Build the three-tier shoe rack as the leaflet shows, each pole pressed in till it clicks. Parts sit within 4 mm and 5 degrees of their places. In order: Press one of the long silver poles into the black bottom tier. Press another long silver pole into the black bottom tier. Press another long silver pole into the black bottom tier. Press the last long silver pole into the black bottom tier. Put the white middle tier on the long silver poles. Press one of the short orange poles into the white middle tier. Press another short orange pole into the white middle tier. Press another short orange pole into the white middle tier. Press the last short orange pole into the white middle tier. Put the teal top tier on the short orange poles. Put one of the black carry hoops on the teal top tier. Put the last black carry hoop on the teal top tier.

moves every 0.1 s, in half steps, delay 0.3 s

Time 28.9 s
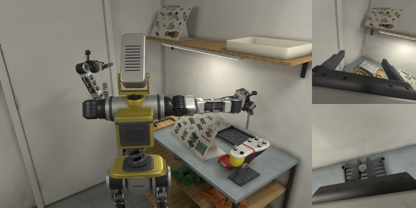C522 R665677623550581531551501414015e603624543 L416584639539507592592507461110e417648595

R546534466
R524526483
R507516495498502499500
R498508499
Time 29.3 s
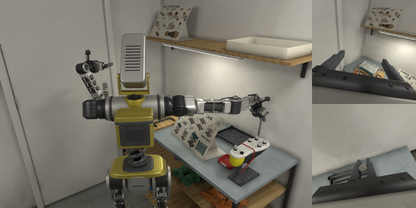C522 R681683611552581527545501411015e603626544 L416584639539507592592507461110e417648595

R498504499500500500500
R500502500
hold
hold
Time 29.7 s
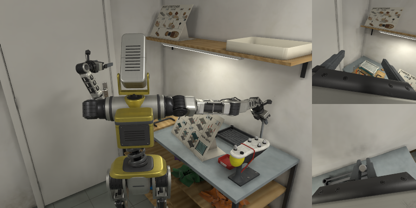C522 R683686609553581526545500411015e602629546 L416584639539507592592507461110e417648595

hold
R500502500
R500506500
R500510500
R498512499502502501500
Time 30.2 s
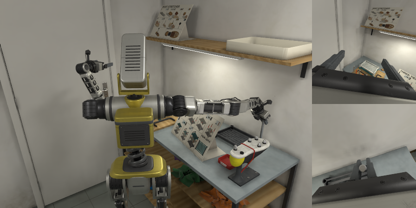C522 R683687609553581526545500411015e602629546 L416584639539507592592507461110e417648595

R500512500
R500512500
R500512500
R500512500
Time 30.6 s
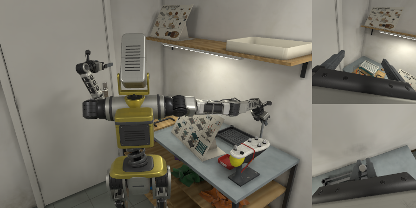C522 R683689609552581526544501410015e602630546 L416584639539507592592507461110e417648595

R500512500e499498507
R500510500e499498504
R500510500
R498512499
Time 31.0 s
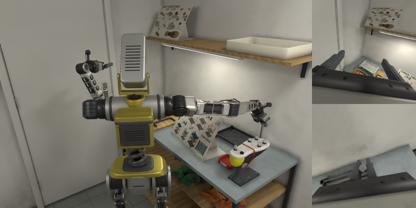C522 R683692609552581526544501410015e602631548 L416584639539507592592507461110e417648595

R500512500
R500512500
hold
R500504500
